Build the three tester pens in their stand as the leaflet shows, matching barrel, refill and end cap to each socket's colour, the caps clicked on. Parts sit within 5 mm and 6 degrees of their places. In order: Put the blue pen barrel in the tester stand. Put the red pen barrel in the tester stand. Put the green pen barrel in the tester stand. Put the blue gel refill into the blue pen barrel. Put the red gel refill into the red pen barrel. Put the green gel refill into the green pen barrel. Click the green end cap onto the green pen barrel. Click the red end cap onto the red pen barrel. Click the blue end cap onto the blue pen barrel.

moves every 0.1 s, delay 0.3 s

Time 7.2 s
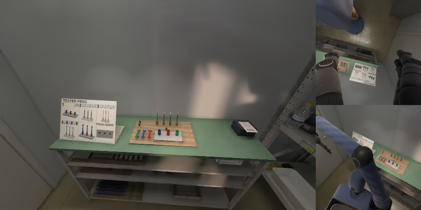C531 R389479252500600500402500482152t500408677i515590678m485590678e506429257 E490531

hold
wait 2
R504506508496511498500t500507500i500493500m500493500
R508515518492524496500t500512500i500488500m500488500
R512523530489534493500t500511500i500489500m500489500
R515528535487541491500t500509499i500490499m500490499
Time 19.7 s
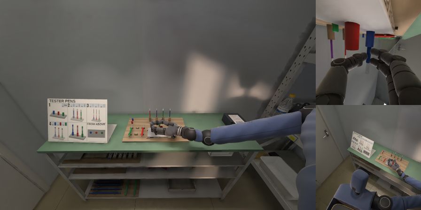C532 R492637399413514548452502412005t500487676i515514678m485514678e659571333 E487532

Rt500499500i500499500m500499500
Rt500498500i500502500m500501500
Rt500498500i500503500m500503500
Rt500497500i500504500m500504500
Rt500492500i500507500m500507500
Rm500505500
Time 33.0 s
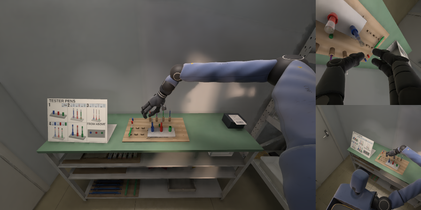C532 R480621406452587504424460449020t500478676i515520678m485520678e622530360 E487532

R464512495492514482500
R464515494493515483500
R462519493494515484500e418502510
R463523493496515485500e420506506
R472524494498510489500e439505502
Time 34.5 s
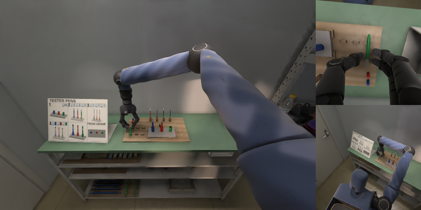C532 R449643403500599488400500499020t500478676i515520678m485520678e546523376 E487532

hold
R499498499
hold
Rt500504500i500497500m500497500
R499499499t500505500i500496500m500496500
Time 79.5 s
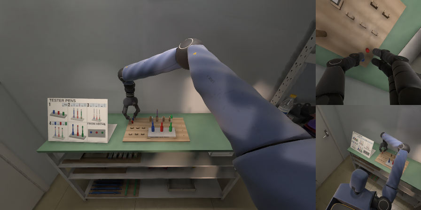C532 R447642428496599488412490453020t500478676i515520678m485520678e534518373 E487532

R499509499
hold
hold
hold
Rt500503500i500495500m500497500
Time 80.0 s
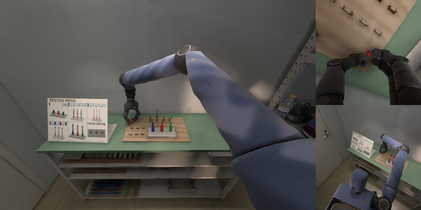C532 R447651428496599488412490453020t500478676i515520678m485520678e533524374 E487532

Rt500504500m500496500
Rt500504500i500495500m500496500
Rt500504500i500494499m500496500
Rt500504500i500495500m500496500
Rt500504500i500495500m500496500
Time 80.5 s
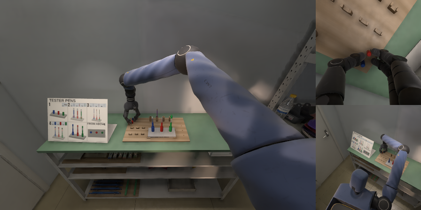C532 R447651428496599488412490453014t500481676i515517678m485518678e533524374 E487532

Rt500499500i500501500m500496500
Rm500496500
Rm500496500
Rm500495500
Rt500502499i500498499m500500499
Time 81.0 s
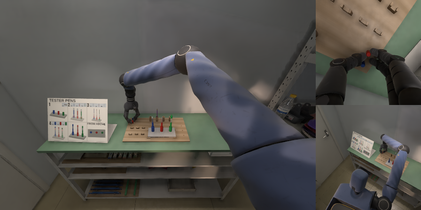C532 R447651428496599488412490453007t500483677i515514679m485512678e533524374 E487532

Rt500506498i500494498m500498498
Rt500504500i500495500m500498500
Rt500501500i500499500m500500501
Rt500503499i500496499m500498500
Rt500507497i500493497m500496498
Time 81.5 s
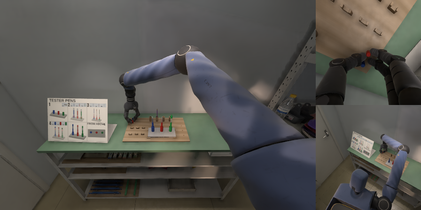C532 R447651428496599488412490453004t500484676i515513678m485508677e533524374 E487532

Ri500493496m500495497
Rt500508497i500491496m500495498
hold
hold
R500484498
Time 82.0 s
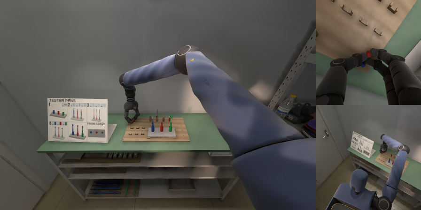C532 R447651428496599488412490453000t500486676i515513678m485504675e533524374 E487532

R502470498
R515463496e514477496
R529465494e527475496
R540470494e537479497
R546475492e542484497
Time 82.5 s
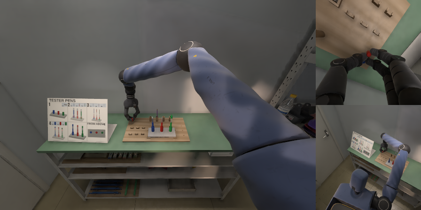C532 R448643427495599488412490453000t500486676i515513678m485502675e535520373 E487532

R548477490e545483495
R547477487e544482492
R545476483e544483490
R544476479e544485489
R543476475e545485487
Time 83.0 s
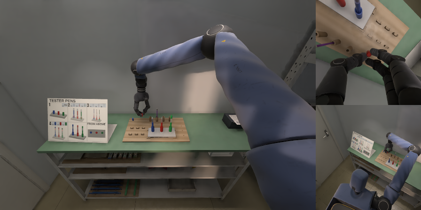C532 R471629424495599489412490453000t500486676i515513678m485502675e557507371 E487532

R540477472e543485485
R538478470e541487484
R535481471e538490484
R528487476e530494487
R520493483e520498492
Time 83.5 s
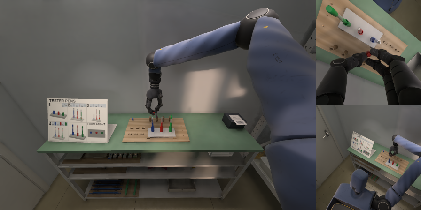C532 R494617412495599489412490453000t500486676i515513678m485502675e584497363 E487532

R510497491e509500497
hold
hold
hold
R499502498501500499500
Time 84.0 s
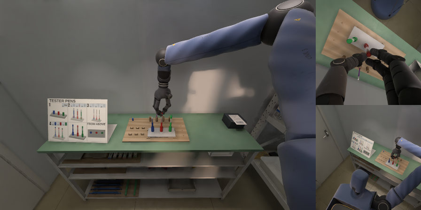C532 R506612403495599489412490453000t500486676i515513678m485502675e599493356 E487532

R500505497
R500506498501500499500
R499506499
R499505498
R499504498
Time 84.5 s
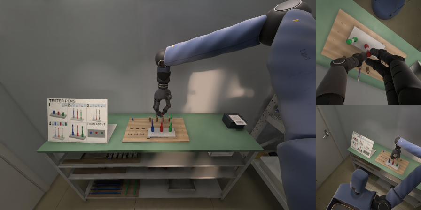C532 R506614402496599489412492453000t500486676i515513678m485502675e599493357 E487532

R499503499
R499503499
hold
hold
hold
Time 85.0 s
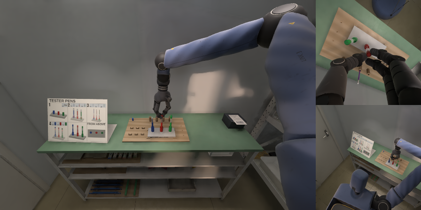C532 R506617402497599489412492453000t500486676i515513678m485502675e598495358 E487532

hold
R499500499
R499501499
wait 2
Rt500504498i500492497
Rt500501499i500497499
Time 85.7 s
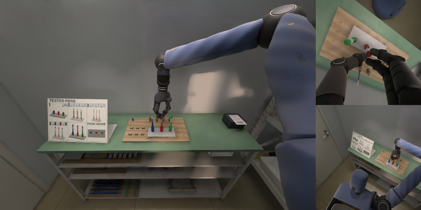C532 R506618403497599489412492453000t500487675i515513678m485502675e598496358 E487532

Rt500499500i500501500m500501500
Rt500498500i500502500m500503500
Rt500497500i500503500m500504500
Rt500496500i500504500m500505500
Rt500493501i500506500m500513502
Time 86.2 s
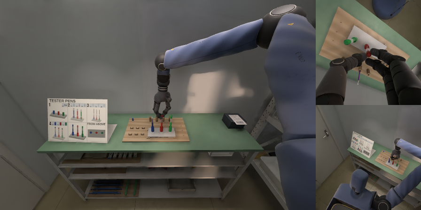C532 R506618403497599489412492453000t500485675i515514678m485502675e598496358 E487532

Rt500496501i500504500m500513503
Rm500511502
Rm500506501
Rm500504501
Rt500499500
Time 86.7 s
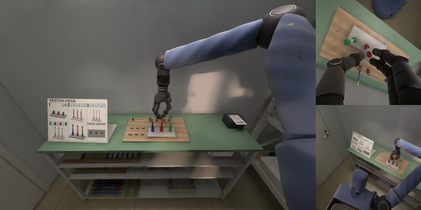C532 R506618402497599489412492453017t500479676i515520678m485515677e598496358 E487532

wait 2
R499484499
R496472502e497488494
R482482515e479493503
R468503527500500500500e461506516
R462518535e453515522
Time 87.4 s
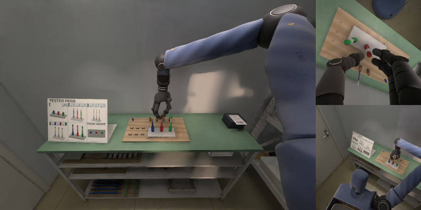C532 R506616402497599489412492453020t500478676i515520678m485520678e599495357 E487532

R461522535500500500500e452519521
R461522532e452521519
R460521528e451522517
R458521525501500501500e450524516
R455522522
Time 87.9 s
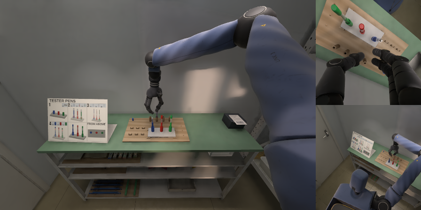C532 R491618417497599488412491453020t500478676i515520678m485520678e579497364 E487532

R453522519
R452522516501500500500
R452522514
R454521512501500501500
R464519508e457524501
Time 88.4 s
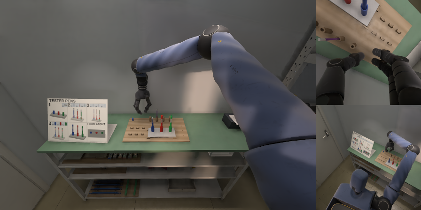C532 R467630431496599488412491453020t500478676i515520678m485520678e551508371 E487532

R476515505
R488507502
R496502500
hold
hold
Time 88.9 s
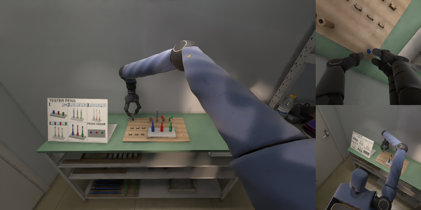C532 R447641437496599487413490452020t500478676i515520678m485520678e528520372 E487532

R499509498
R500519498
R500522498
R500518499
R500510498
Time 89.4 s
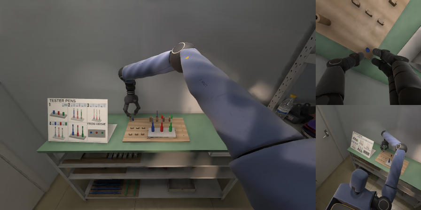C532 R446643437495599488413490453020t500478676i515520678m485520678e527522373 E487532

hold
hold
hold
R499499499t500504500i500496500m500496500
Ri500495500m500495500
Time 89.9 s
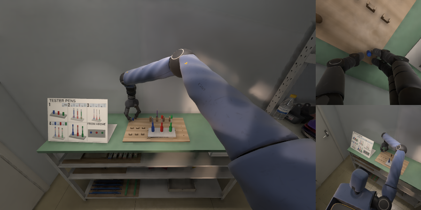C532 R446651437495599488413490453020t500478676i515520678m485520678e528527374 E487532

Rt500504500i500495500m500495500
Rt500504500i500495500m500495500
Rt500504500i500495500m500495500
Rt500504500i500495500m500495500
Rt500499500i500499500m500494500
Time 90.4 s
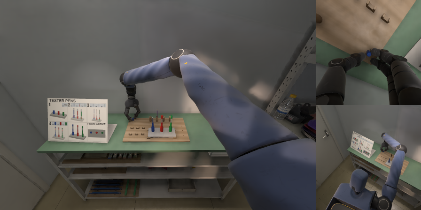C532 R446651437495599488413490453012t500481676i515516678m485516678e527527374 E487532

Rt500499500m500495500
Rt500504498i500496498m500498498
Rt500509497i500493498m500497498
Rt500511496i500491497m500496497
hold
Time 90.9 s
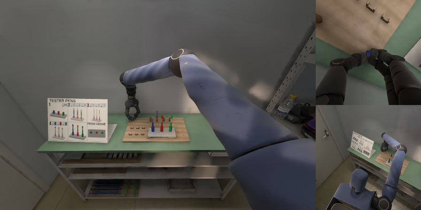C532 R446651437495599488413490453006t500483677i515513679m485509678e527527374 E487532

Ri500490496
Ri500489496
hold
R501497498
R506488494
R513478488
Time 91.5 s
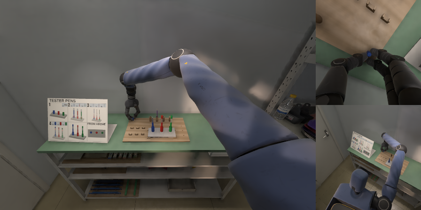C532 R446651437495599488413490453000t500487676i515514679m485504675e527527374 E487532

R523470481
R529468475e537472497
R532468473
R533469471
R533470471
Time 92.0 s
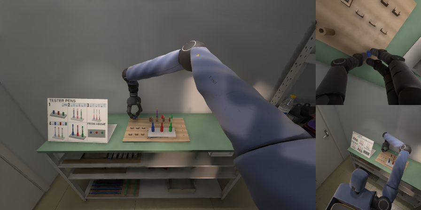C532 R454642431495599489412491453000t500487676i515514679m485504675e538520374 E487532

R534470472
R534469472
R534469472e538479487
R532471472
R531474473
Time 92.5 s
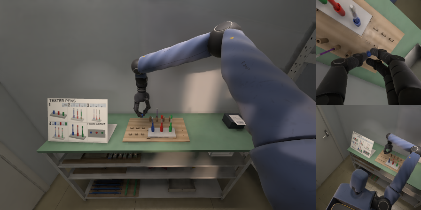C532 R472625417495599489413491452000t500487676i515514679m485504675e563505370 E487532

R526481478
R518488485
R508495492
hold
Rt500506498i500488495
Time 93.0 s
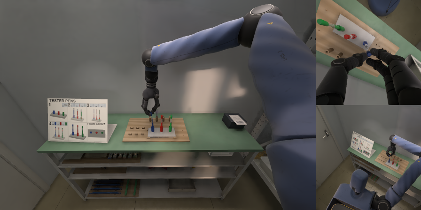C532 R488612404495599489413490453000t500487676i515514679m485504675e584495362 E487532

hold
R500499498
R500502497499500499500
R500505497
R499506498
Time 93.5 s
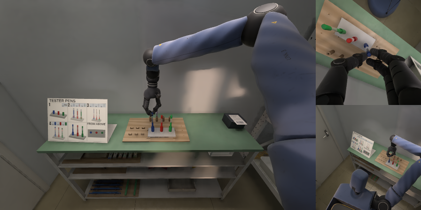C532 R490612403495599488413490452000t500486676i515513678m485504675e587494361 E487532

R499506498
R499505498e498503502
R500505499
R499504499
R499503499
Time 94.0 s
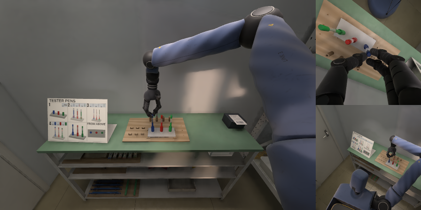C532 R490615402496599487412490453000t500486676i515513678m485504675e586496362 E487532

R499501499
hold
hold
R500501498
hold
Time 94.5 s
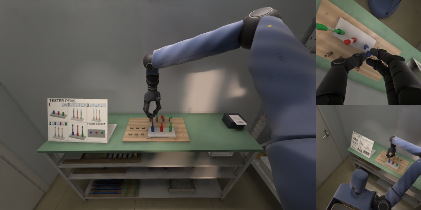C532 R490617402496599487412491453000t500486676i515513678m485504675e585497363 E487532

R499501499
hold
hold
hold
R499499499
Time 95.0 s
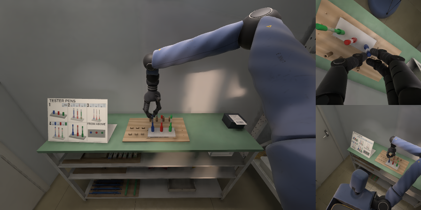C532 R490618402496599487412490453000t500487676i515513678m485504675e585497363 E487532

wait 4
R499499499
hold
hold
Rt500505498i500492497
R499500498t500501499i500498499
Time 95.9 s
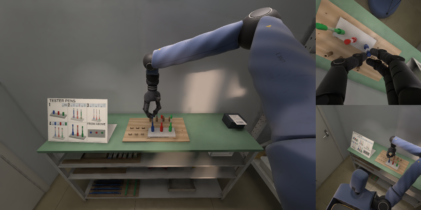C532 R490617403496599487412491453000t500486676i515513678m485504675e585497363 E487532

R499501497t500499500i500501500m500501500
Rt500498500i500502500m500503500
Rt500496500i500503500m500504500
Rt500495500i500504500m500506501
Rt500493501i500506500m500511502
Rt500496500i500504499m500511502
Ri500502500m500509502
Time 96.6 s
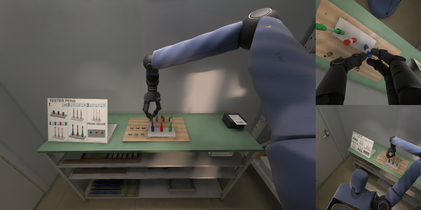C532 R489618402496599487412491453004t500484676i515516678m485506675e585497363 E487532

Rt500499500
Rm500503501
hold
hold
hold
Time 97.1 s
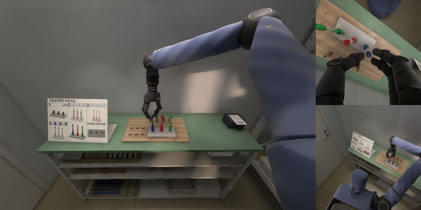C532 R489618402496599487412491453019t500478676i515521678m485519678e585497363 E487532

hold
R500499499
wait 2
R499496498t500499500i500501500m500501500
R499486498t500491500i500509500m500510500
R499474499t500488500i500512500m500513500
R499462499
R499455498e498478488
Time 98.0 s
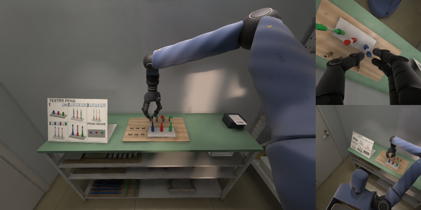C532 R490617402496599487412491453021t500477676i515521678m485521678e585497363 E487532

R499455499m500502500e496476487
R499457499
R499466499
R499475499
R499487499
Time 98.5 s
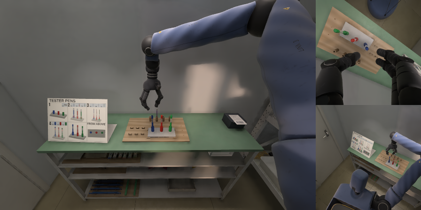C532 R490596402496599488412490453044t500466676i515532678m485533678e586486357 E487532

hold
hold
hold
hold
hold
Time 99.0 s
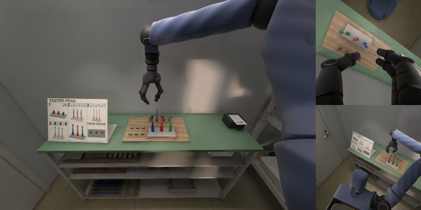C532 R490588402496599487412490453044t500466676i515533678m485533678e585481354 E487532

hold
hold
hold
hold
hold
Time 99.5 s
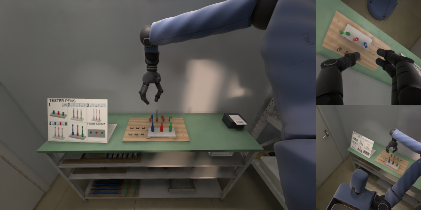C532 R490588402496599487412491453044t500466676i515533678m485533678e585481354 E487532

hold
hold
hold
hold
hold
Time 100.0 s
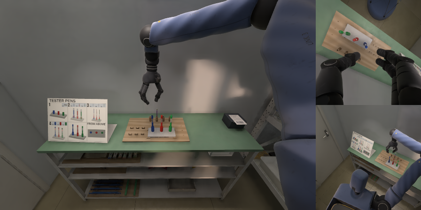C532 R490588402496599487412491453044t500466676i515533678m485533678e585481354 E487532

done
